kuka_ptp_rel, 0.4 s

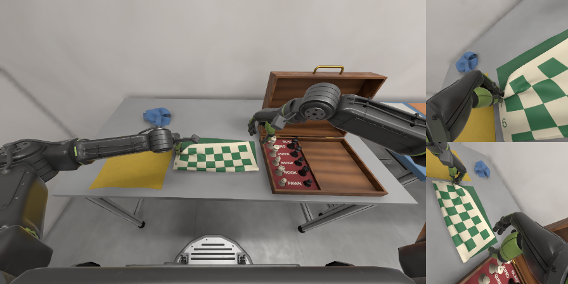R joints 85 60 -78 121 73 -64 30, 457 -167 155, 1 1 -100, 83 56 1, 37, tips 15 20 124, 24 73 125, 6 73 125, -10 40 66, -21 39 60. L joints 74 44 -92 115 36 -79 86, 489 156 20, 0 1 -100, -99 -14 0, 0, tips 14 -43 125, 26 -50 126, 5 -50 127, -10 -43 56, -22 -42 51. Torso joints 345. Base. Head 0 49. Camera 100 -1 531, 66 0 -75, 0 -100 0

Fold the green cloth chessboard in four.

R: GRIP(37.6)
L: PTP_REL {A1 0.73, A2 -0.13, A3 0.73, A4 -1.07, A5 1.53, A6 1.11, A7 -1.85}
L: GRIP(0.4)
L: SET_thumb({thumb_x 1.7, thumb_y -11.2, thumb_z -6.0})
L: SET_index({index_x -1.3, index_y 4.8, index_z -2.9})
L: SET_middle({middle_x -1.0, middle_y 4.0, middle_z -3.0})
